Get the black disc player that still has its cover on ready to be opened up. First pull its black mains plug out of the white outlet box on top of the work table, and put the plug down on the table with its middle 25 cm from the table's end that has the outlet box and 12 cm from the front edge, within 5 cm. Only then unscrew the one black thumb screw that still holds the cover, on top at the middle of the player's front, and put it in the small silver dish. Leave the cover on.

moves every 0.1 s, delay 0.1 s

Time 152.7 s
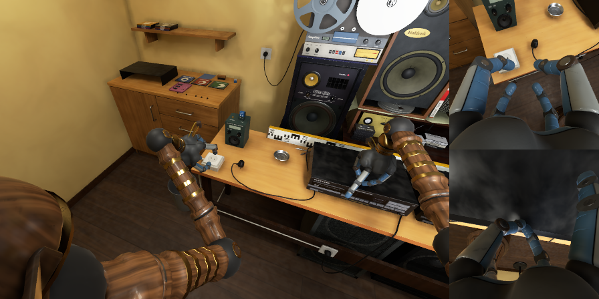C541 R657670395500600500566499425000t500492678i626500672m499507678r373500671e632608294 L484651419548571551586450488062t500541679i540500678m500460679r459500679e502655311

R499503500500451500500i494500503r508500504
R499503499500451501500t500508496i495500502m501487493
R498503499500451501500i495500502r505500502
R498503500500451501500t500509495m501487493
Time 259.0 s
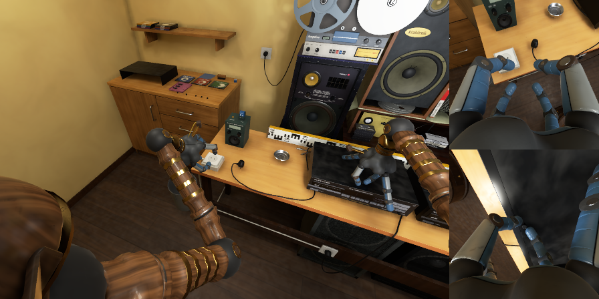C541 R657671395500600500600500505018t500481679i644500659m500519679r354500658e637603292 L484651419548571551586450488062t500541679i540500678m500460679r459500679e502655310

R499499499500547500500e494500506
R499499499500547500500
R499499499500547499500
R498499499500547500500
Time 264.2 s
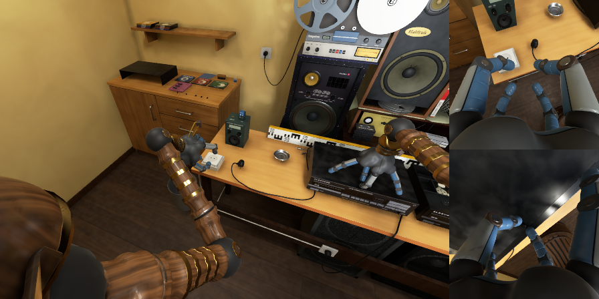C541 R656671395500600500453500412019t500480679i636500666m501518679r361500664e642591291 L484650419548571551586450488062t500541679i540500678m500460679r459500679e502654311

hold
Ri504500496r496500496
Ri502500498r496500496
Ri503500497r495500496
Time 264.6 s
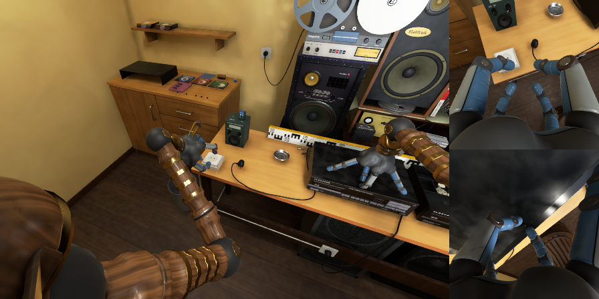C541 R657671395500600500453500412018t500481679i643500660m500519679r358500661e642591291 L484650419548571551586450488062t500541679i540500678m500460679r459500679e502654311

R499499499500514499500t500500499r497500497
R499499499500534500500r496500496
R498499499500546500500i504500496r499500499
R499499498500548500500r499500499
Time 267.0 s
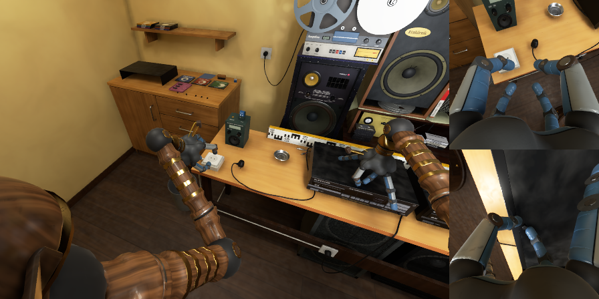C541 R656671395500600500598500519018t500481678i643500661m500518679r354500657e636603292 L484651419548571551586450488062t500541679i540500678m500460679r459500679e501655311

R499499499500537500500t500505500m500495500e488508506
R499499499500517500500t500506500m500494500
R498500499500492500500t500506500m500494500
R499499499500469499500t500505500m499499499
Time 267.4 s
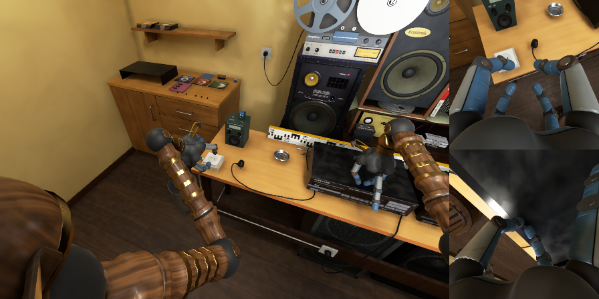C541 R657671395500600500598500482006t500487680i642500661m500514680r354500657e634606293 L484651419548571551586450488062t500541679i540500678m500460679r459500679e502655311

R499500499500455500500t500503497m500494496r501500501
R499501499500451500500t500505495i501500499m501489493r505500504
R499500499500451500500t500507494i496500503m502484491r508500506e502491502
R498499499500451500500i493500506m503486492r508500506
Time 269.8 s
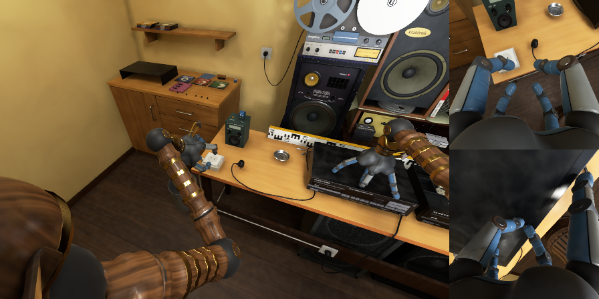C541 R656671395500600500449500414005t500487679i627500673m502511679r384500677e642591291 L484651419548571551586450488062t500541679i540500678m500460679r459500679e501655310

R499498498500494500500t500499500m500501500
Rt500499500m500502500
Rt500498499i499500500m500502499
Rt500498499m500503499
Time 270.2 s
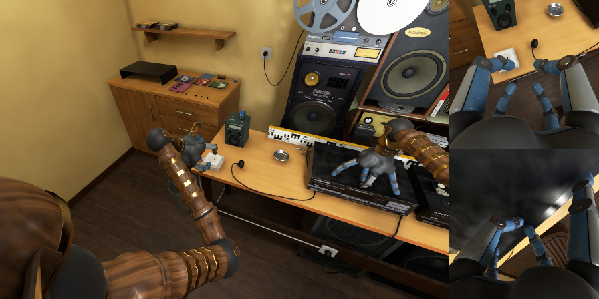C541 R656671395500600500454500411009t500484679i626500673m502513679r384500677e643590291 L484651419548571551586450488062t500541679i540500678m500460679r459500679e501655310

R499499499t500496499m500504500
hold
Rt500499500i507500496m500503501r489500494
Ri515500491m499502500r483500491
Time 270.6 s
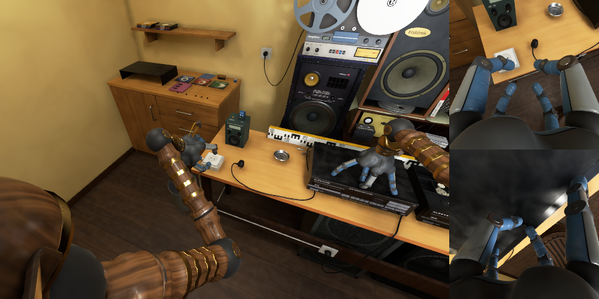C541 R656671395500600500454500411016t500481678i620500676m502517678r384500677e643590291 L484651419548571551586450488062t500541679i540500678m500460679r459500679e501655311

Ri521500485r483500490
Ri515500489r484500490
Rr486500490
Rr489500492
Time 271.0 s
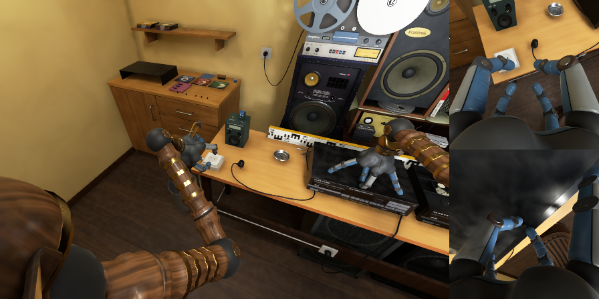C541 R656671395500600500454500411017t500482678i636500666m501518678r364500665e643590291 L484651419548571551586450488062t500541679i540500678m500460679r459500679e501655311

Ri505500496r493500494
R499499499500508500500i505500496e493506506
R499499499500526500500i505500496e488519506
R498499499500541500500i505500496e486523505
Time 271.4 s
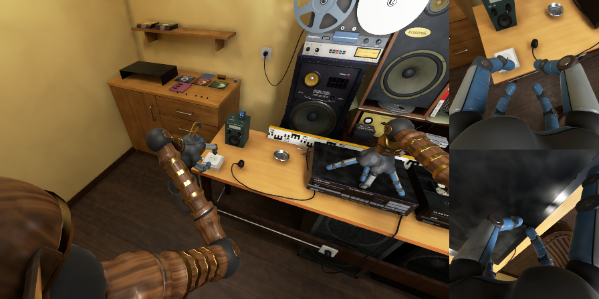C541 R657671395500600500439500421017t500482678i640500663m501518678r355500658e641594291 L484651419548571551586450488062t500541679i540500678m500460679r459500679e501655311

R498500498500547500500i505500496
R499500499500547500500i505500496
R499499499500547500500
R499498499500547499500
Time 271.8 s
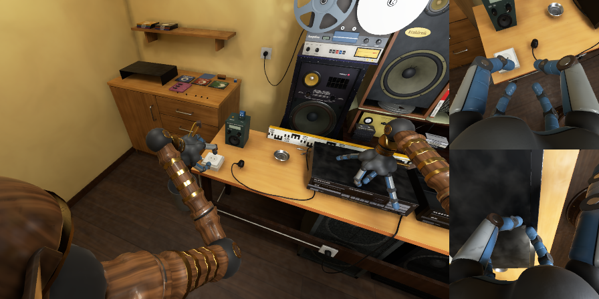C541 R657671395500600500402500481017t500482678i645500659m501518678r355500658e639600291 L484651419548571551586450488062t500541679i540500678m500460679r459500679e501655311

R499499499500547499500
R498500499500547500500i502500498e493502506
R498499499500547500500t500504500i502500498m499496500
R499498499500547500500
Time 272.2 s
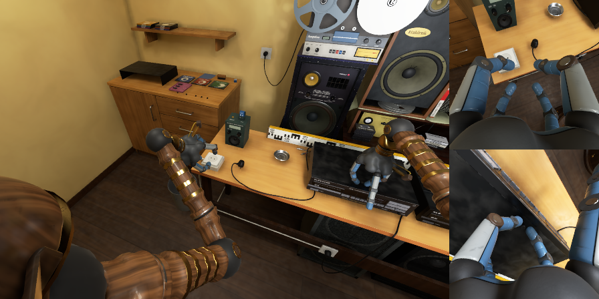C541 R656671395500600500410500543017t500482678i644500659m501518678r355500658e638602291 L484651419548571551586450488062t500541679i540500678m500460679r459500679e501655310

R499499499500539500500t500504500
R499499498500521500500t500504500m500495500
R499499499500498500500t500504500
R499499499500474500500t500499500m500495500e502488504
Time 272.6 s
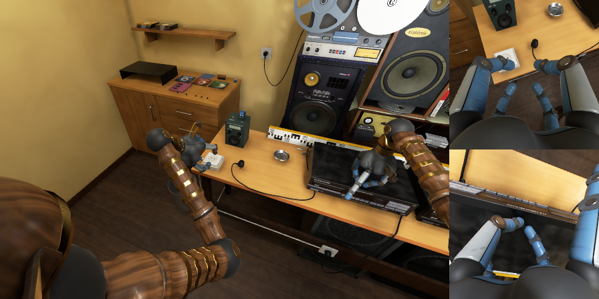C541 R656671395500600500437500578008t500486679i643500660m500514679r355500658e637604292 L484651419548571551586450488062t500541679i540500678m500460679r459500679e501655310

R499499499500458500500t500502499i502500498m500497498
R500499499500453500500t500506496i500500499m500493495r504500503
R499499499500452500500t500510495i496500504m501489493r508500506
R499499499500452500500i493500506r508500506
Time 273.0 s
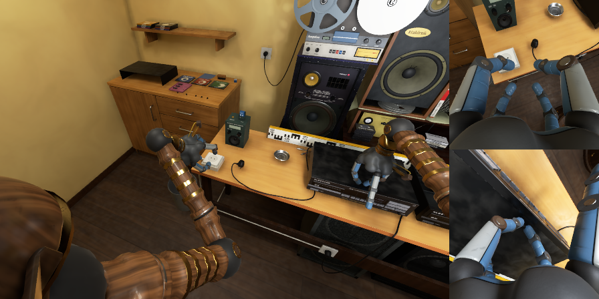C541 R657671395500600500402500518006t500487679i640500663m500512678r358500660e639600291 L484651419548571551586450488062t500541679i540500678m500460679r459500679e501655311

R498498499500453500500i492500506m500489494r508500506e499492504
R498498499500453500500i492500506m499489494r508500506
R498498499501453500500i494500505r508500505
R498498499501453500500i495500504m499490494r508500505e501492504
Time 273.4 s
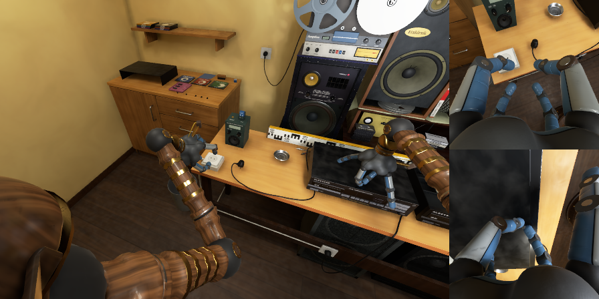C541 R657671395500600500410500456005t500487679i633500668m501512678r366500667e639598291 L484651419548571551586450488062t500541679i540500678m500460679r459500679e501655311

R498498499500453500500i497500502r508500505e503479505
R498498499500461500500r508500504e504474505
R498496499500479500500r507500504
R498493499i499500500r507500504
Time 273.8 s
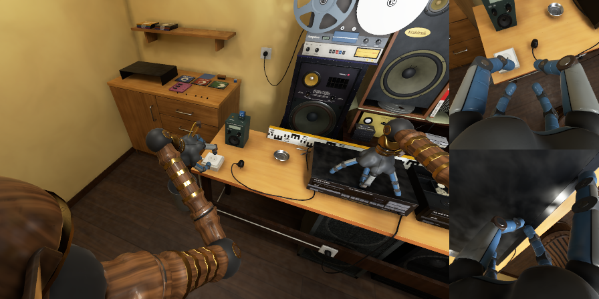C541 R657671395501600500452500412005t500487679i629500671m501512678r376500672e642591291 L484651419548571551586450488062t500541679i540500678m500460679r459500679e501655310

R498491499
R500491499i498500501r506500503
R499494499i495500503
Rt500506497i494500503m499493497
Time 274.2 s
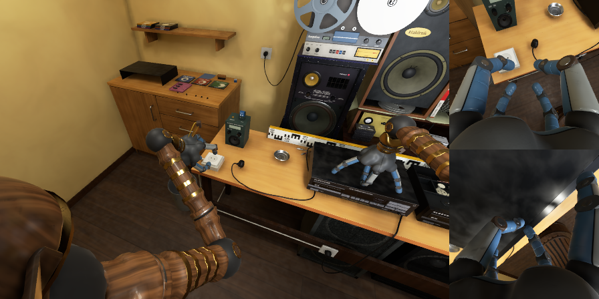C541 R657668395500600500454500411005t500487679i627500672m500512678r382500676e643589291 L484651419548571551586450488062t500541679i540500678m500460679r459500679e501655311

Rt500504498i497500501m499497498r499500500
Ri501500499r494500497
Rt500503498m500495497r492500496
Ri503500498m501495497r492500496
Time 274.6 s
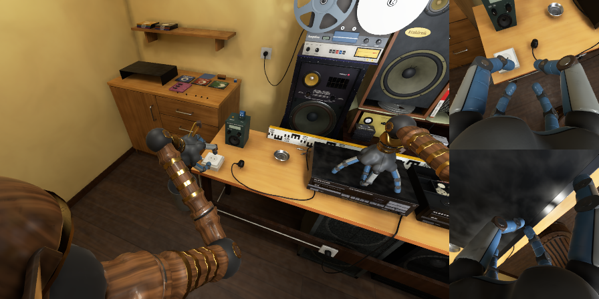C541 R656668395500600500453500412006t500488679i624500673m499513679r379500674e643588291 L484651419548571551586450488062t500541679i540500678m500460679r459500679e501655310

R499496498
R499489499i503500498r496500498
R497483501501499500500
R490481505503498499500
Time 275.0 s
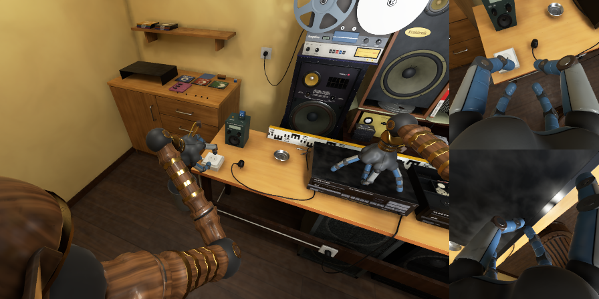C541 R656665395500600500454500411006t500487679i626500672m500513678r374500672e644588291 L484651419548571551586450488062t500541679i540500678m500460679r459500679e501655310

R481483511506497498500
R471489518510495496500e502499497
R464495524513493495500e500503499
R460496527515492495500t500504498m500495498r499500499e498507501
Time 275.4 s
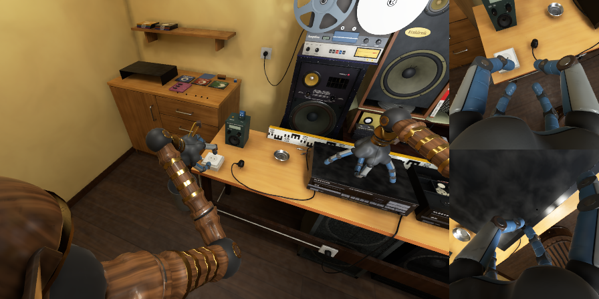C541 R645659404505599514461515409006t500487679i627500671m500513678r373500671e646586289 L484651419548571551586450488062t500541679i540500678m500460679r459500679e501655311

R458496528515492496500t500505498i499500501m500493497r501500500e496509501
R459497527515493496500t500506497i497500502m500492496r503500502e494510504
R459497528515493496500i493500504m500491495r506500504e491511507
R458497528514493496500t500507496m500490494r507500504e489510508
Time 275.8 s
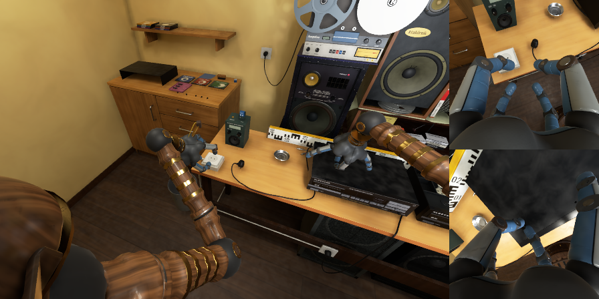C541 R630658415509594533471535411006t500488679i626500672m500513679r374500672e645589289 L484651419548571551586450488062t500541679i540500678m500460679r459500679e502655311

R458497528513494497500i494500503m500489494r507500504e486509511
R459497528513494497500t500508496i495500502e485509512
R459497528513494497500i495500502r504500502
R459499528513495497500
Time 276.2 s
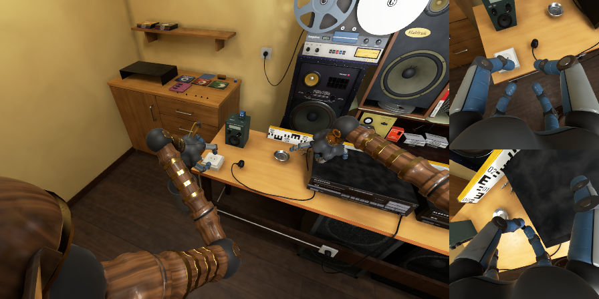C541 R612657429510585552482552417005t500488679i619500676m500513678r382500676e640592293 L484651419548571551586450488062t500541679i540500678m500460679r459500679e502654310

R460503529512495497500
R463511529510495498500
R467519529509495499500
R472528526507495499500
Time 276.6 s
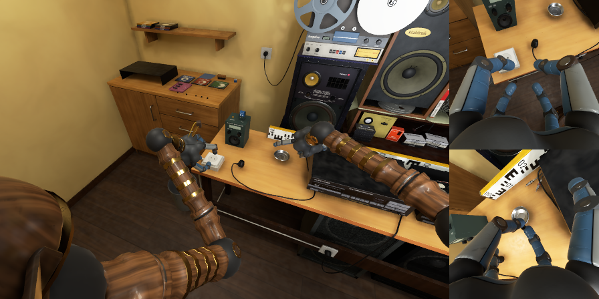C541 R594661445507575566491566426005t500488679i616500676m500513678r383500677e628599302 L484651419548571551586450488062t500541679i540500678m500460679r459500679e502655310

R478531523505496499500
R484528518503497499500
R489522514503498500500
R492516509502499500500
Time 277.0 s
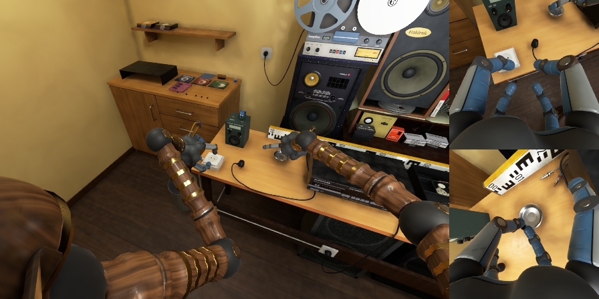C541 R586672453505572569495569428005t500488679i616500676m499513678r383500677e619603306 L484651419548571551586450488062t500541679i540500678m500460679r459500679e502655310

R496510504
R499503501501500500500t500506496i499500501m501490495r501500500
Rt500503498m501494497
Rt500502498i504500498m501495497r496500498
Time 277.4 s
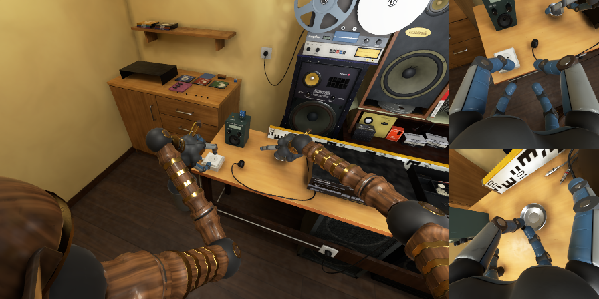C541 R585676456504571570496571429005t500488678i616500677m500513679r384500677e614605308 L484651419548571551586450488062t500541679i540500678m500460679r459500679e502655310

Ri508500496r492500496
Ri509500495r490500495
Rt500504498i508500496m500496498r492500496
hold
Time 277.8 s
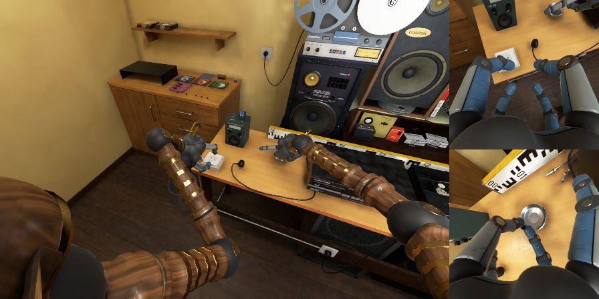C541 R585676456504571571496571429006t500487678i623500673m500513678r376500673e614605308 L484651419548571551586450488062t500541679i540500678m500460679r459500679e502655310

hold
Ri502500499r498500499
R501499499
hold
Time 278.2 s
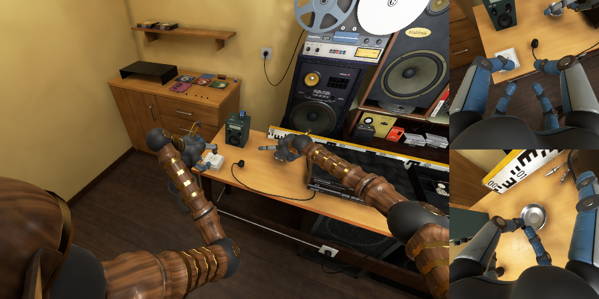C541 R585676456504571570496571429006t500487678i628500671m500513679r373500671e614605308 L484651419548571551586450488062t500541679i540500678m500460679r459500679e502655310

hold
R500504502498500500500
R501509506497500500500
R501513510495500500500
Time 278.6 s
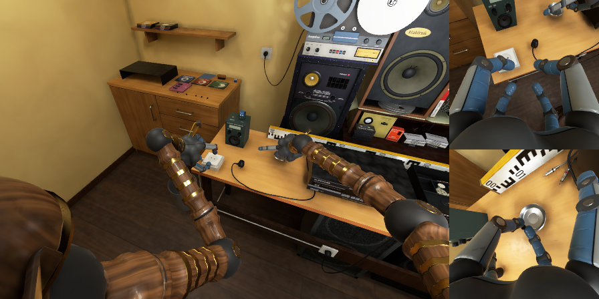C541 R585678457504573569496569428006t500487678i628500671m500513679r372500671e610605310 L484651419548571551586450488062t500541679i540500678m500460679r459500679e502655310

R501515511494500500500
R500514509495500500500m500494497
R501512506497501500500t500504498i498500501m500493497r502500501
R501510502t500505497i496500502m500492496r504500502
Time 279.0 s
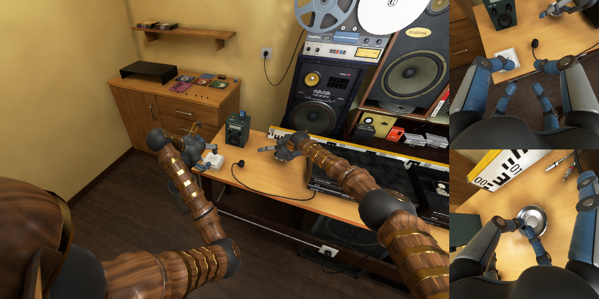C541 R586684461504577563495563423006t500487678i628500671m500513678r372500671e599603315 L484651419548571551586450488062t500541679i540500678m500460679r459500679e502655310

R500508500t500506497i494500503m500491495r505500503
R500504498i493500504m500492496r506500503
Rt500503499i496500502m500496498r504500502
Ri501500499r499500499
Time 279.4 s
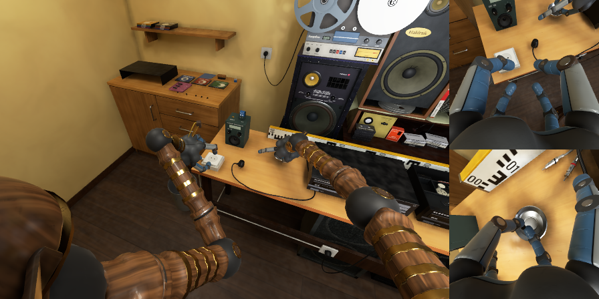C541 R586688463504578563495563423005t500488678i622500674m500512679r378500674e592604318 L484651419548571551586450488062t500541679i540500678m500460679r459500679e502655310

R500498497i505500497r496500498
Rt500503498i504500498m500496498
Rt500501499i499500501m500499499r501500500
Rt500499500i496500502m500501500r504500502
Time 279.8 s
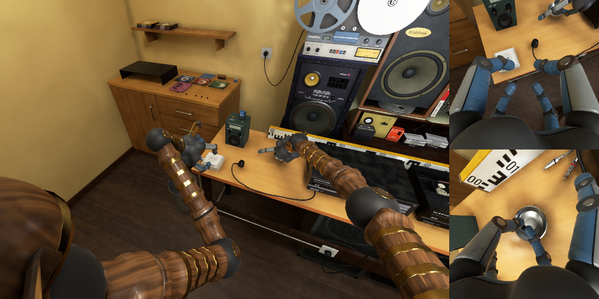C541 R586688463504578563495563423006t500487679i625500672m500513679r375500672e592604318 L484651419548571551586450488062t500541679i540500678m500460679r459500679e502655310

Rt500499500m500501500
Rt500498500m500502500
Rt500498500m500502500
Rt500498500
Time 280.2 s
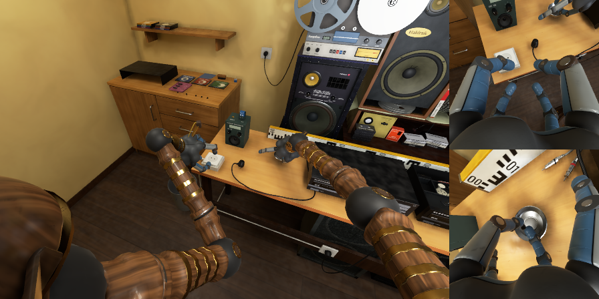C541 R586688463504578563495563423010t500485679i621500675m500515679r379500674e592604318 L484651419548571551586450488062t500541679i540500678m500460679r459500679e502655310

Ri505500498m500502500r495500498
R500497497
R500492496m500502500
R500485495
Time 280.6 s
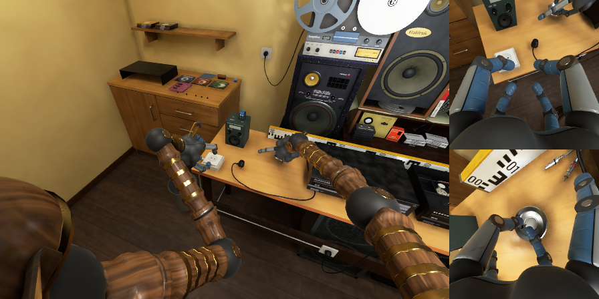C541 R586687462504578563495563423013t500484679i625500673m500516679r374500672e594604317 L484651419548571551586450488062t500541679i540500678m500460679r459500679e502655310

R500476494i510500493r491500493 L501499499501500500500
R500469493i514500490r488500492e519487498
R499465489i515500489r486500490e524485497
R498464485i512500491r488500491
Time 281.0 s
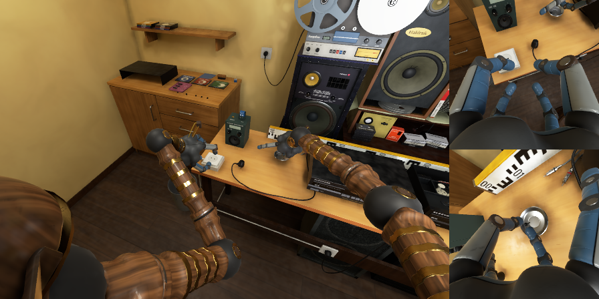C541 R586677461505577563495563423014t500484679i635500666m500517679r364500666e601601316 L484651419548571552586450488062t500541679i540500678m500460679r459500679e502655310

R495469478501501500500i508500494r493500494
R492473470501502500500t500498500i505500496m500501500r495500496
R489476463502503500500t500492500m500507500r495500496
R488476460502503500500t500487500m500513500r497500497
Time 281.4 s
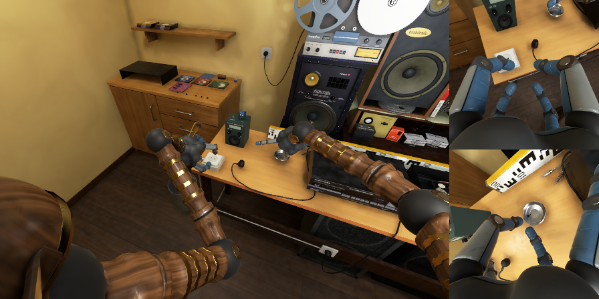C541 R583664450507576565493565424015t500483679i645500658m500517679r356500660e616597310 L484651419548571552586450488062t500541679i540500678m500460679r459500679e502655310

R488478458502504500500t500484500m500516500
R488478458502504500500r498500498e523499483
R487479459502503500500e520499485 L499499499
R488479461502503500500r496500496e516500487
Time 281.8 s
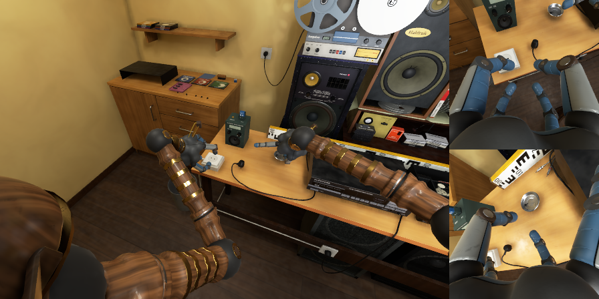C541 R578654433511573568490568428046t500466679i646500658m500532678r357500660e630597301 L484651419548571552586450488062t500541679i540500678m500460679r459500679e502655310

R489483465501503500500e512499490
R491485472501503500500e508499493
R494490479
R495493486500501500500r497500497
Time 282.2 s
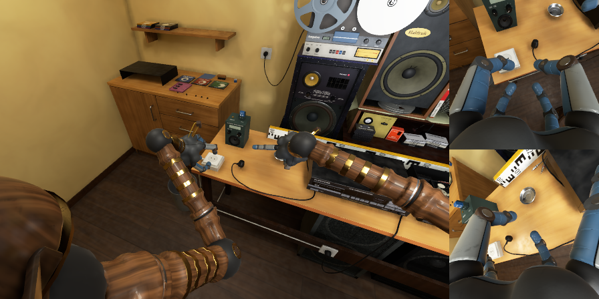C541 R574646418514571569486571431049t500465679i646500658m500534679r357500660e637597295 L484651419548571552586450488062t500541679i540500678m500460679r459500679e502655310

R497496492500501500500 L500499499
Rr497500497
hold
hold
Rr497500497
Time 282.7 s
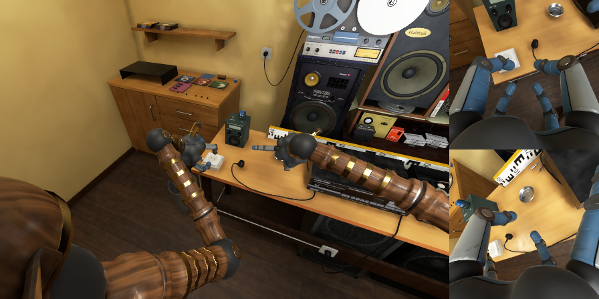C541 R573645417514571569486571431049t500465679i646500658m500534679r358500661e637597294 L484651419548571552586450488062t500541679i540500678m500460679r459500679e502655310

hold
hold
Rr497500497
hold
Rr497500497
Rr497500497
Rr497500497
Rr497500497
Rr497500497
Rr496500496
hold
Rr494500495
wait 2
